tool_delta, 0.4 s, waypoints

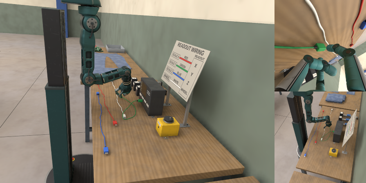R -72 585 1396, -27 75 60, -55 -63 54, 39, tips 0 29 106, 24 14 153, -23 13 152. Base. Camera 620, 3 37 93, 100 -9 0

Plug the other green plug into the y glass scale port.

R504488517499500496499i500500500m500500500 B500500500
